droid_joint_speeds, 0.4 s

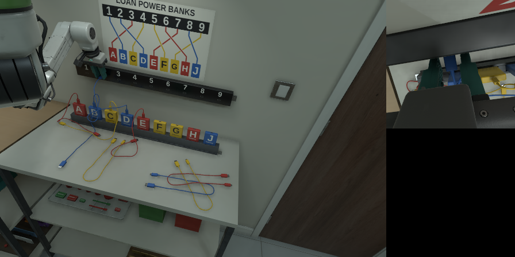R joints -49 54 37 76 -35 -99 6, 936 225 1108, 34 1 -94, 2 -100 -1, 27. Torso joints 581. Base. Camera 53 -379 1549, 81 10 -58, 21 -97 13

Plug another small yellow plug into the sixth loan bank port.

[-0.11, -0.01, 0.00, 0.27, -0.09, -0.19, 0.06, 0.72, 0.000, 0.000, 0.000, 0.000]
